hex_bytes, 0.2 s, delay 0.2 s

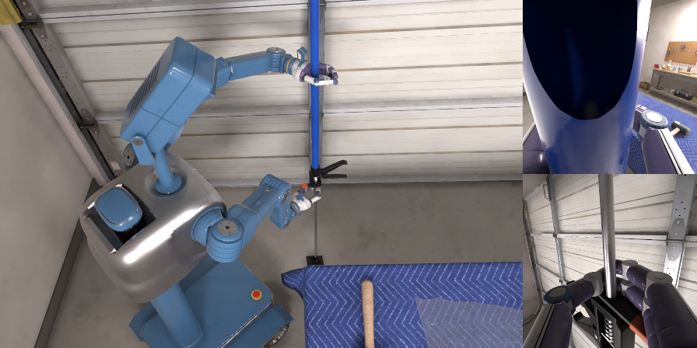R 97 1591 1161, 68 12 72, -73 5 68, 0, tips 0 -5 143, 12 3 144, -12 2 144. L 142 982 1144, 79 -5 -61, -62 -3 -79, 0, tips 0 0 144, 12 -10 146, -12 -9 146. Camera 2216, -7 78 62, 100 9 0

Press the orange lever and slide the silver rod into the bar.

85B8038097FE81D808FFF800800800800800800800800800800800800800800800FFF800800800800800800800800800
